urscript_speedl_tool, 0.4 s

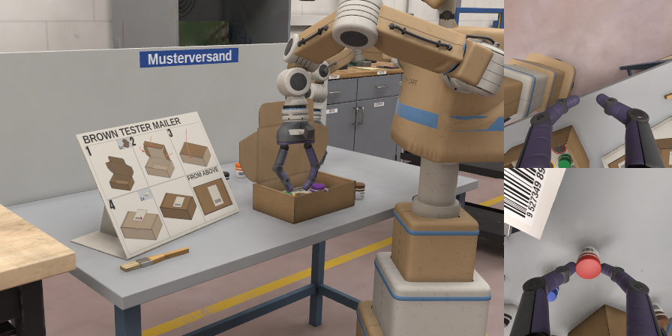R 196 500 1992, -5 99 -16, 95 0 -31, 33, tips 0 -25 145, 0 25 146. L 113 396 1378, 6 99 -16, -93 0 -37, 25, tips 0 21 146, 0 -21 146. Base. Camera 548, 0 25 97, 100 -2 0

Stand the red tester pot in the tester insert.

speedl(in_tool([-0.038, 0.008, -0.197, 0.00, 0.00, -0.02]), a=5) # right
rq_move(217) # right
set_thumb([0.000, 0.000, 0.000]) # right
set_index([0.000, 0.000, 0.000]) # right
speedl(in_tool([0.000, -0.001, 0.001, 0.00, 0.00, 0.00]), a=5) # left
rq_move(204) # left
set_thumb([0.000, 0.000, 0.000]) # left
set_index([0.000, 0.000, 0.000]) # left
set_base([0.000, 0.000, 0.000])
